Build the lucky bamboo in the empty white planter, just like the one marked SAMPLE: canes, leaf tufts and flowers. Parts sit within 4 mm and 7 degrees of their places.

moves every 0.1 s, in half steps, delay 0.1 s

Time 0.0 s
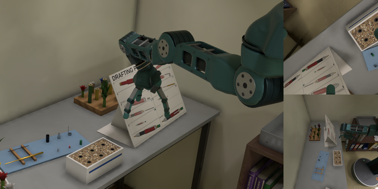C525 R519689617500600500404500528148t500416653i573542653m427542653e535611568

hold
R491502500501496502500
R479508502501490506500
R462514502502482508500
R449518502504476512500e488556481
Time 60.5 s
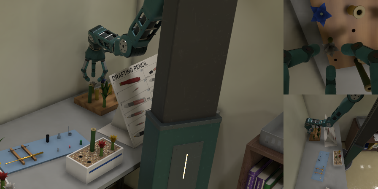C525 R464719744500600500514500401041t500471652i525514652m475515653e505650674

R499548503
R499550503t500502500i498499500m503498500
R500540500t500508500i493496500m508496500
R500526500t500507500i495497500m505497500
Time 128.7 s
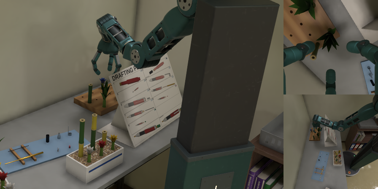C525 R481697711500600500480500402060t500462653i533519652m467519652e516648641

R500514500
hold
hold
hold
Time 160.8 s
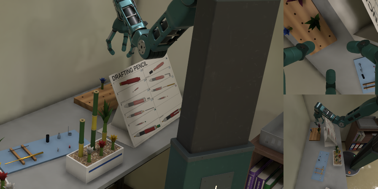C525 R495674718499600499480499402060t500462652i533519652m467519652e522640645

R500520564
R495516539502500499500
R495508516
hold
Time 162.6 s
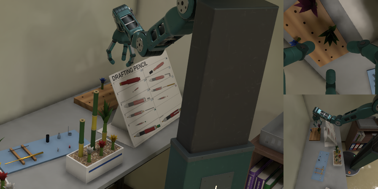C525 R495692730500600500480500402060t500462652i533519652m467519652e521642654

R500540500e500542500
R500536500e500542500
R500524500e499538503
R500510500
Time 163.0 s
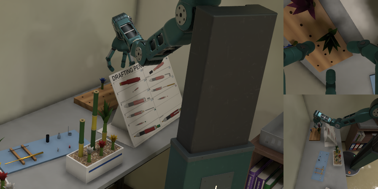C525 R495700730500600500480500402060t500462652i533519652m467519652e521651655

hold
hold
hold
hold
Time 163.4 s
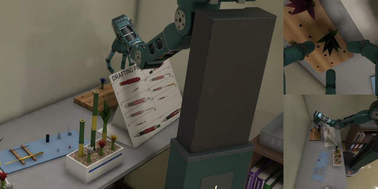C525 R495701731500600500480500402060t500462652i533519652m467519652e520654655

R500522500
R502542499
R502558499
R500564500
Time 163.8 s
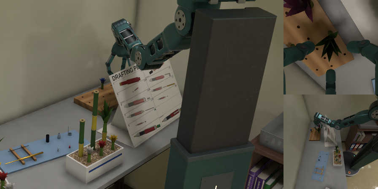C525 R495707730500600500480500402060t500462652i533519652m467519652e521654654

R500570500
R500568500t500503500i498499500m502499500
R500566500t500508500i493496500m507496500
R500560500t500512500i490494500m510494500
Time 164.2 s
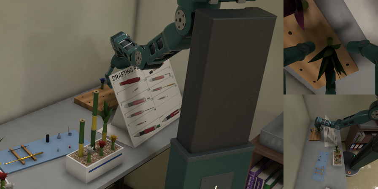C525 R495721730500600500480500402058t500463652i533519652m468519652e521654655

R500546500t500512500i490494500m510494500
R500530500t500512500i490494500m510494500
R500514500t500505500i491495500m509495500
R500504500t500505500i496498500m504497500
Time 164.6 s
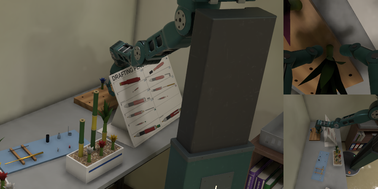C525 R495730730500600500480500402030t500478653i521512652m479512653e519650657

Rt500503500i496498500m504498500
Rt500504499i497498499m503498499
Rt500502500i499499500m502499500
Rt500505500i496498500m504498500
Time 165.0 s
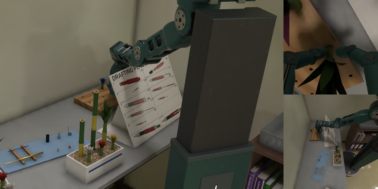C525 R495730730500600500480500402020t500482652i516510652m484509652e519650657

Rm504498500
Rt500505500i496498500m504498500
Rt500505500i496498500m504497500
Rt500501500i496498500m501500500
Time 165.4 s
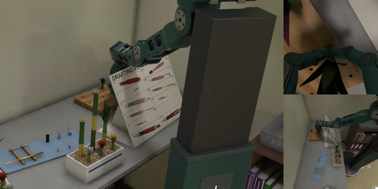C525 R495730730500600500480500402011t500487653i513507652m487507653e519650657

Rt500499499i496498500
Rt500503498i499499499m503498498
Rt500507497i496497497m508495496
Rt500509497i494496496m510494495
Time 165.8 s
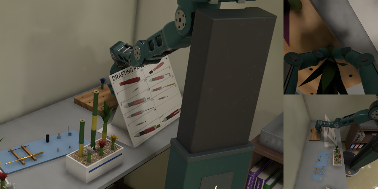C525 R495730730500600500480500402009t500487652i511506653m488507653e519650657

Ri493496496
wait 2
R500496500t500506497e499494503
R500484500e499482503
R500468500e500466500
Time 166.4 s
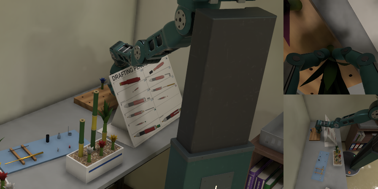C525 R495730730500600500480500402007t500489652i510506652m489507653e519650657

R500454500e501460497
R501444497e503464494
R501446497e503462496
R500450500e502456499
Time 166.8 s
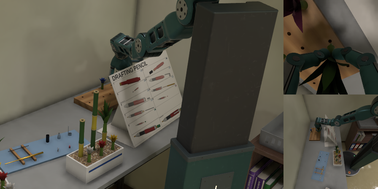C525 R495719730500600500480500402007t500489652i510506652m489507653e520643657

R500456500e499454503
R500456500e501454502
R500460500e499450503
R500470500e497446508
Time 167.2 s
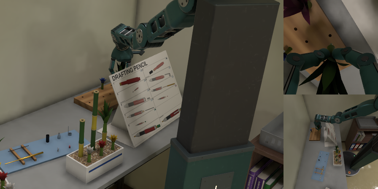C525 R495711730500600500480500402007t500489652i510506652m489507653e520634656

R500484500e497466506
Re499490503
hold
hold
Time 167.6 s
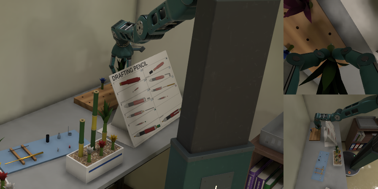C525 R495707730500600500480500402007t500489652i510506652m489507653e519626657

hold
R493492483497498499500
R484484461497496499500
R473478435497494499500
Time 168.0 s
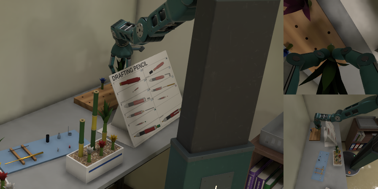C525 R494706728500600499481499402007t500489652i510506652m489507653e519628656

R465474417496492497500
R457470405496490497500t500508496i491495495m510493494
R451468403496488497500i490495495m511493494
R450466404495486498500t500509496i490494494m512492493
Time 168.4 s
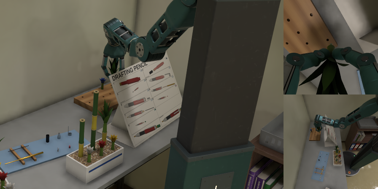C525 R486700711502600497487498401007t500489652i510506652m489507653e520641642

R450464404495486498500m512492493
R450462404496484497500m512492493
R448462405496484497500m512492494
R450462404496482497500
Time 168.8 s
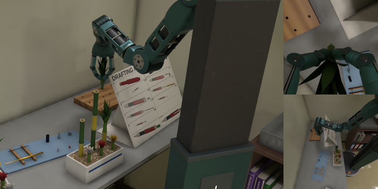C525 R476693690504600496498496400007t500489652i510506652m489506652e519647630

R452462405497480499500m512492494
R455460406497480499500m512492493
R458460402497478499500
R463462400499476498500
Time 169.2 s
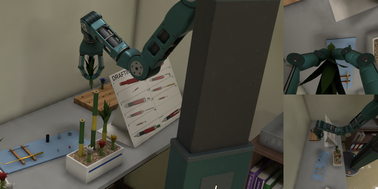C525 R466685670505600495512495401007t500489652i510506652m489506653e516649621

R469462399500474500500m511492493
R476464395498472501500m511492493
R483468391498470501500m511492493
R492472391498470501500m511492493
